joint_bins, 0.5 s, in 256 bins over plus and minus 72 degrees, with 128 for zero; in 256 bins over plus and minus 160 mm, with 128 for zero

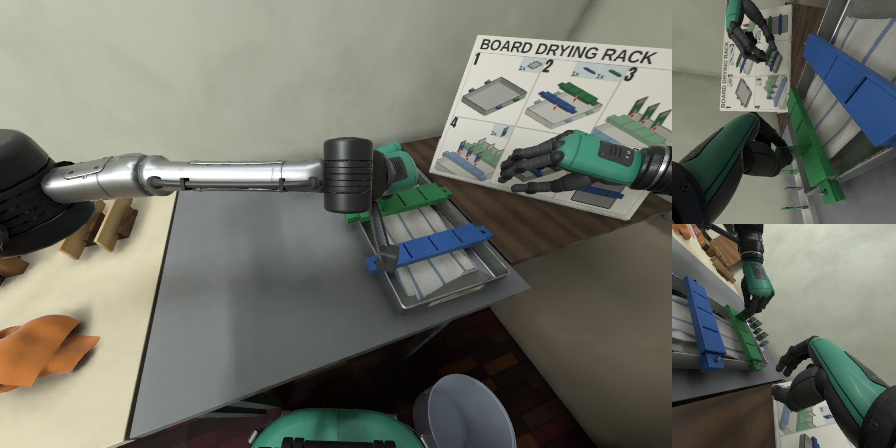R joints 67 92 -57 102 162 -44 -98, 552 -316 106, 48 39 -79, 29 78 56, 20, tips 15 29 124, 23 64 125, 6 64 125, -10 40 66, -21 39 59. L joints 104 26 -90 116 33 -65 23, 552 -72 84, 63 17 -75, -38 92 -11, 0, tips 15 -43 124, 17 -53 125, 6 -45 63, -10 -43 56, -22 -42 50. Torso joints 124. Base. Head 1 32. Camera 215 2 370, 65 2 -76, 2 -100 -1

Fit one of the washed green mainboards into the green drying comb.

128 128 128 128 128 128 128 54 128 128 128 128 128 128 128 128 128 128 128 128 128 128 128 127 127 127 129 124 127 130 0 129 127 128 128 128 128 128 128 128 128 128 128 128 128 128 128 128 128 128 128 128
